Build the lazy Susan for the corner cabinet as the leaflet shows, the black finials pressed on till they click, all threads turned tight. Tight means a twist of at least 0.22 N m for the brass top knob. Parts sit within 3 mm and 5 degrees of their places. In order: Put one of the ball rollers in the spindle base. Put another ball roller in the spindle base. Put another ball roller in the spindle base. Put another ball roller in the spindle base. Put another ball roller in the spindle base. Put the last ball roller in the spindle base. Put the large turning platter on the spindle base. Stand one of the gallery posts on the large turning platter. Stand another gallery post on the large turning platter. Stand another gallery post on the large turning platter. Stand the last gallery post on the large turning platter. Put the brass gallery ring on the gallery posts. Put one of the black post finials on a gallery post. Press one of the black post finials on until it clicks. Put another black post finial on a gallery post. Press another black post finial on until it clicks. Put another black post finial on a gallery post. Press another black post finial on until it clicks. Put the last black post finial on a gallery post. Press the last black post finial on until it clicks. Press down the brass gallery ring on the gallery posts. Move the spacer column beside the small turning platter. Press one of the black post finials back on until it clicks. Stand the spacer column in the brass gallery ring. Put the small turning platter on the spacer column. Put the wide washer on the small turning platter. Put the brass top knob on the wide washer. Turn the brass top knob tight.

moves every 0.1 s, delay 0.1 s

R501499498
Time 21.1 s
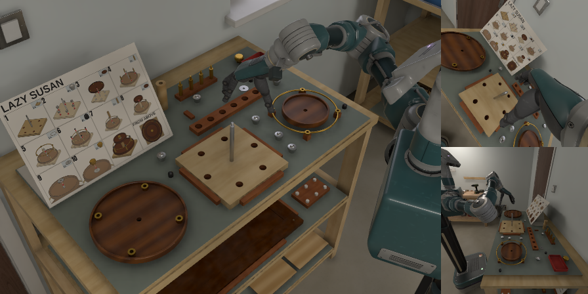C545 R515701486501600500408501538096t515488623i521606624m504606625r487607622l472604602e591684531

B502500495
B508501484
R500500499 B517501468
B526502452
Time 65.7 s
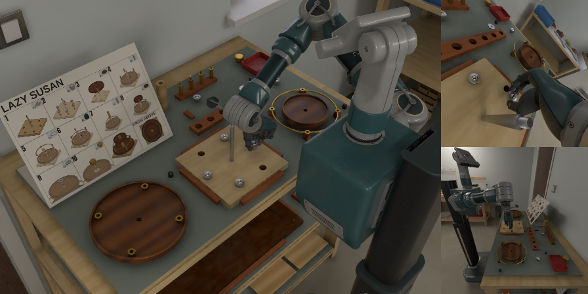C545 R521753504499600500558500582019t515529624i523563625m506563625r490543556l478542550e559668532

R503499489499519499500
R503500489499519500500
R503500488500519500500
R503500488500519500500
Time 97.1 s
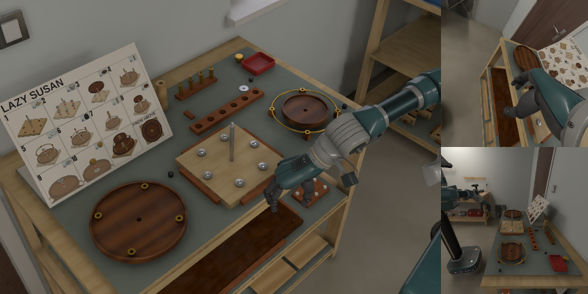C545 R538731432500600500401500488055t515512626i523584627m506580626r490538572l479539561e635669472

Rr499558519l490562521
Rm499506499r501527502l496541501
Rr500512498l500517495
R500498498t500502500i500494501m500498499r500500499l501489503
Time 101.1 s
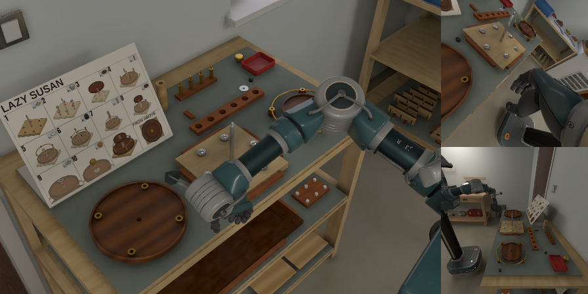C545 R499739424491600499556506583030t515524624i521569625m504569625r487570622l473572609e557668443

R489504497499519503500
R490504497499519503500
R490504497499519503500
R490504497499519503500e491517493
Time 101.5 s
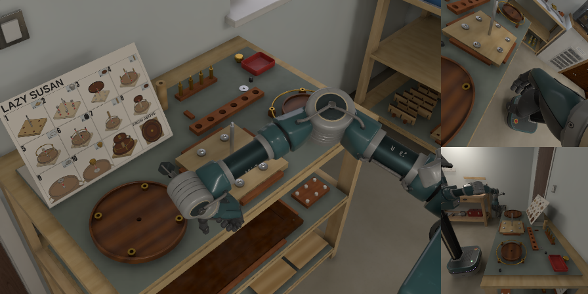C545 R494741423487599501577510564030t515524624i521569625m504569625r487570622l473572609e553672439

R489504497499519504500e493524496
R489504497499519504500e493524495
R490505497499519504500e493517493
R490504497500519504500
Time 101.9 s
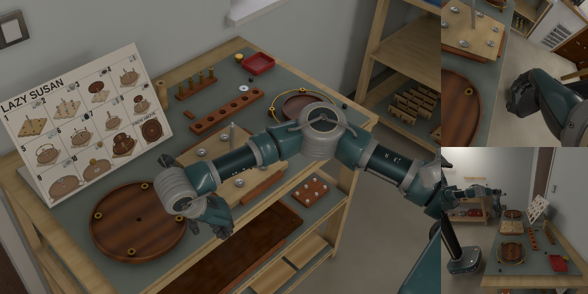C545 R489743422483598503591515540030t515524624i521569625m504569625r487570622l473572609e549680437

R490504496500519504500
R489504496499518504500
R489504497499518505500
R490504497499519505500
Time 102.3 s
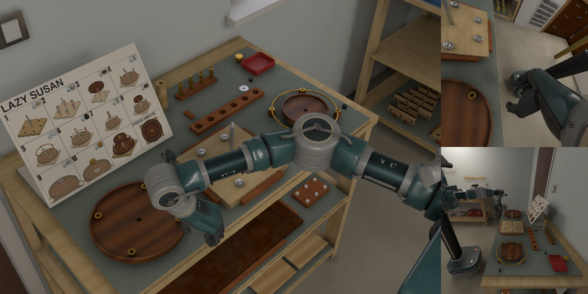C545 R485744422479598508597519516030t515524624i521569625m504569625r487570622l473572609e547684433

R490504497499519504500
R490504496499519504500
R490504496500519505500
R490504497499519505500
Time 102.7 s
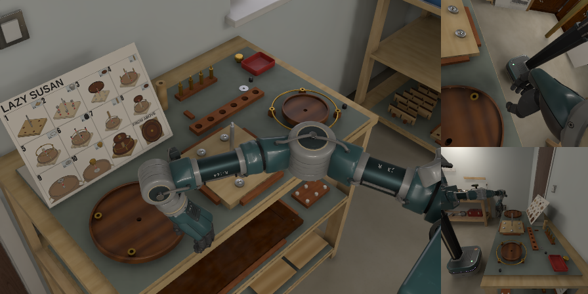C545 R479746421476596513596526486030t515524624i521569625m504569625r487570622l473572609e545687430

R490504497499518504500
R489504497499518504500
R489504496499519505500
R489504496499519505500
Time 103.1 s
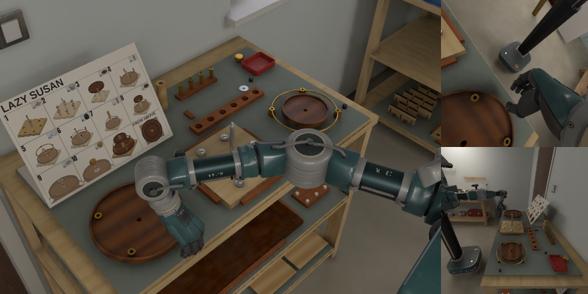C545 R475748420474595518588531463030t515524624i521569625m504569625r487570622l473572609e543689426

R490504497500518504500
R491504497500517504500
R493506497499514503500
R496508498499510503500
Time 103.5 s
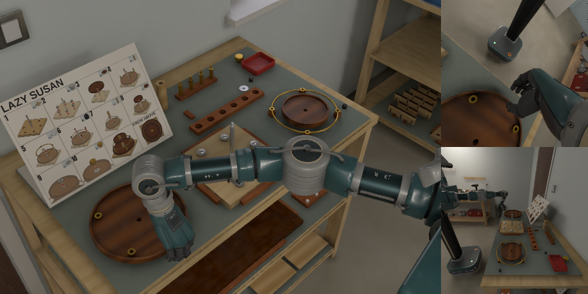C545 R470750419474593525573535441030t515524624i521569625m504569625r487570622l473572609e542691424

R498506498
hold
hold
hold
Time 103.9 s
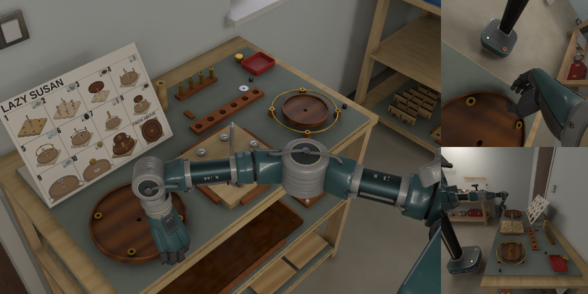C545 R468752418474593527564537432030t515524624i521569625m504569625r487570622l473572609e542692423

hold
R502499500
R503499501
hold
hold
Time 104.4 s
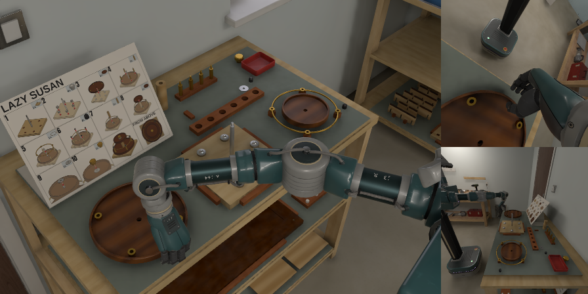C545 R468752419474593527564537433030t515524624i521569625m504569625r487570622l473572609e542692424

hold
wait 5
R501509500
R501518500501500499500
R503520497
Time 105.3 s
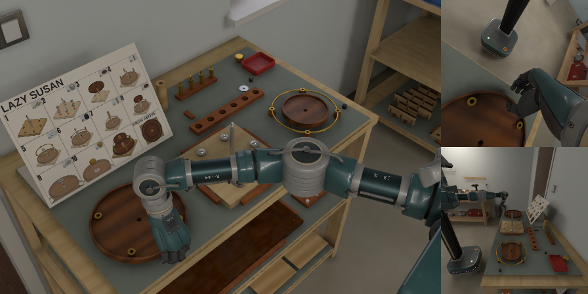C545 R468753419474593527564537433030t515524624i521569625m504569625r487570622l473572609e542693424

R507516492
R513509487501500501500
R517503484
R518503481502500502500t500505500
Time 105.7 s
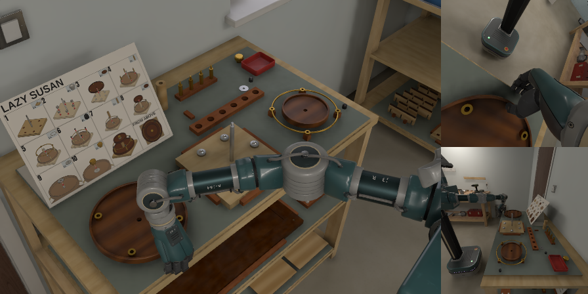C545 R470760417475593528564537433032t515522624i521569625m504569625r487570622l473572609e543696426

R518505480503500503500t500506500e512506519
R517507480504500504500t500507500e511509516
R517509481505500505500t500507499e509509513
R517509482505500505500t500505499e509512511
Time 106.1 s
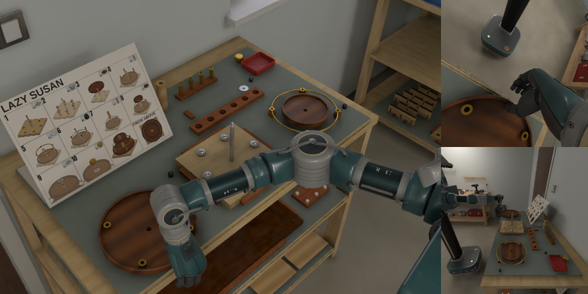C545 R478762409471590532562543435031t515523625i521569625m504569625r487570622l473572609e548697435

R517508482503500503500t500504499e507515507
R516505481501500502500e506513505
R516504482501500501500t500502500e503506503
R513502486503500502500t500501500
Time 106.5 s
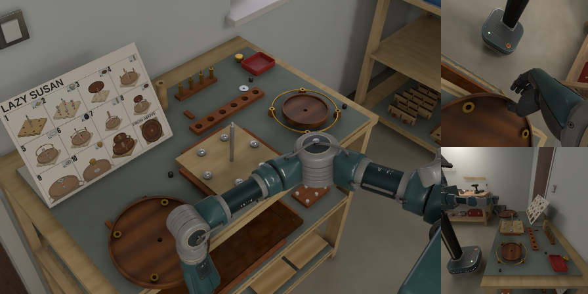C545 R484766403466587536560550437028t515526624i521569625m504569625r487570622l473572609e552702439

R508501491505500504500
R502499496508500507500
R499499500511500510500t501500500
R499500501513500512500t500499500
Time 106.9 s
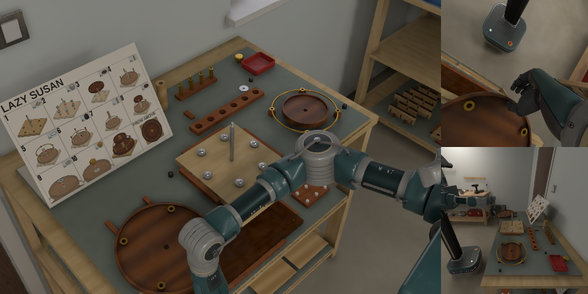C545 R488766399461581543556558441027t515526624i521569625m504569625r487570622l473572609e552701440

R500501501514500513500t500498500
R500502500514500513500
R500503499514500513500
R500504500514500512500e496506493
